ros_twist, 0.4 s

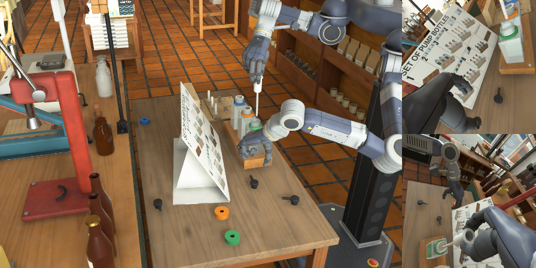R 467 13 334, 0 0 -100, 64 76 0, 20, tips 15 29 124, 24 64 125, 7 64 125, -10 42 56, -22 42 51. L 536 218 144, 0 -1 -100, -64 77 0, 57, tips 15 -11 124, 24 -83 126, 7 -83 126, -10 -40 66, -21 -39 60. Base. Camera 908 1175 861, -17 -84 -52, -98 21 -2

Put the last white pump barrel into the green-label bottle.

right_twist: {linear: {x: -0.004, y: -0.004, z: -0.032}, angular: {x: 0.07, y: -0.10, z: 0.00}}
right_gripper: {position: 0.006}
right_thumb: {thumb_x: -0.002, thumb_y: -0.007, thumb_z: 0.002}
right_index: {index_x: 0.002, index_y: 0.005, index_z: 0.003}
right_middle: {middle_x: 0.000, middle_y: 0.002, middle_z: 0.003}
right_ring: {ring_x: 0.000, ring_y: 0.000, ring_z: 0.000}
right_little: {little_x: 0.000, little_y: 0.000, little_z: 0.000}
left_twist: {linear: {x: 0.000, y: 0.000, z: 0.000}, angular: {x: 0.00, y: 0.00, z: 0.00}}
left_gripper: {position: 0.058}
left_thumb: {thumb_x: 0.000, thumb_y: 0.000, thumb_z: 0.000}
left_index: {index_x: 0.000, index_y: 0.000, index_z: 0.000}
left_middle: {middle_x: 0.000, middle_y: 0.000, middle_z: 0.000}
left_ring: {ring_x: 0.000, ring_y: 0.000, ring_z: 0.000}
left_little: {little_x: 0.000, little_y: 0.000, little_z: 0.000}
cmd_vel: {linear: {x: 0.000, y: 0.000}, angular: {z: 0.000}}
